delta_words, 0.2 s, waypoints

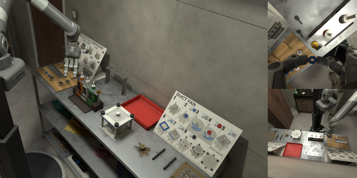R -322 777 1285, 0 100 0, -2 0 -100, 19, tips 0 -23 158, 30 107 171, 0 20 160, -30 104 172. Base. Camera 978, 7 57 82, 99 -13 0

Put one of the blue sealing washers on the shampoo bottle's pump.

R right 40 up 11 near 28 tipaway 0 close 15t500503499i500505496m500496498r500506495 B500500500
